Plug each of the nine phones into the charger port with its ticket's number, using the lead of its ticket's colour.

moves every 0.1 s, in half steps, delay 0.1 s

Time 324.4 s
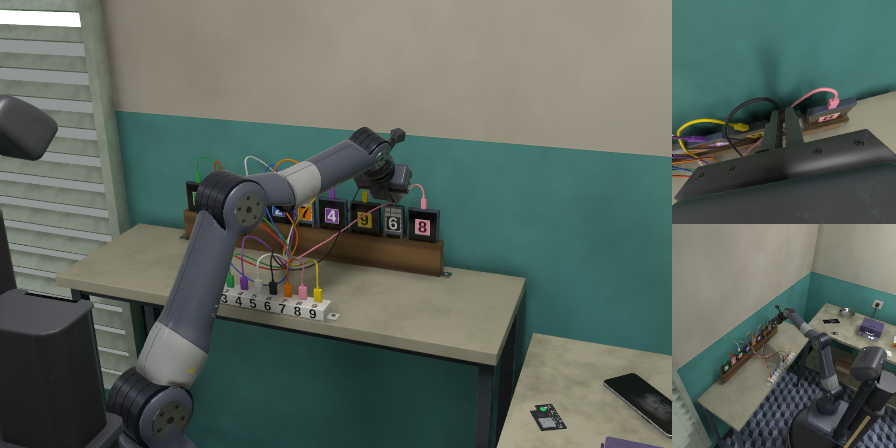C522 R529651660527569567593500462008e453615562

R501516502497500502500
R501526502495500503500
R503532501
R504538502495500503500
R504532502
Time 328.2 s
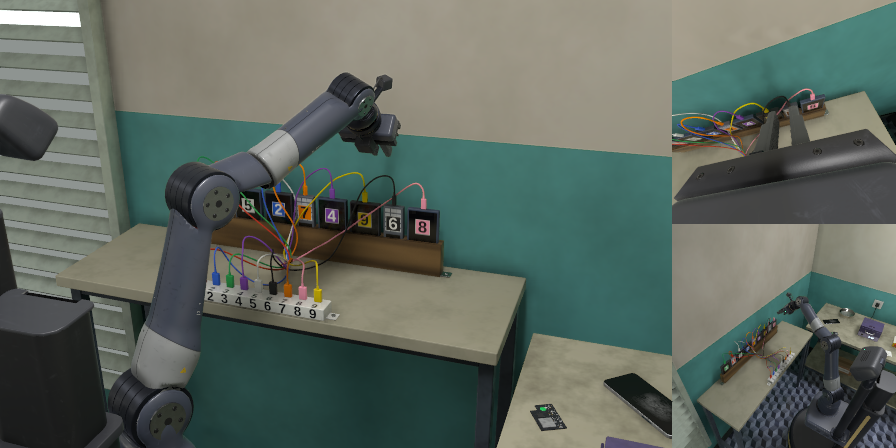C522 R520617638529566569592500462018e442607548

R479466450
R488476470498500501500
R495488489
hold
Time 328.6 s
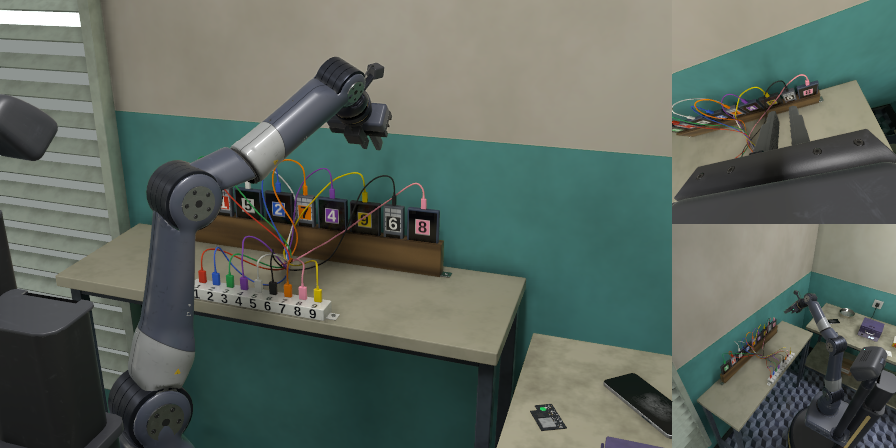C522 R515610626527569567593500462018e437604542

R500500500
hold
hold
hold
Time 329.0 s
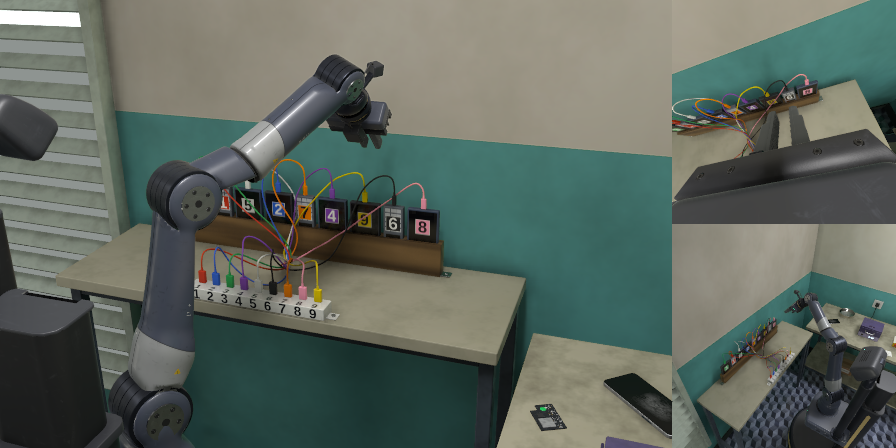C522 R515610626527569567592500462018e437604542

R500500500
hold
R500500500
hold
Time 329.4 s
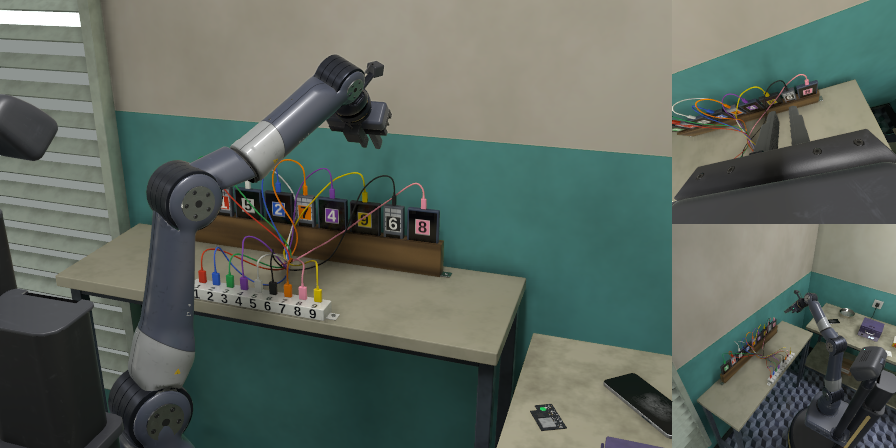C522 R515610626527569567592500462018e437604542

hold
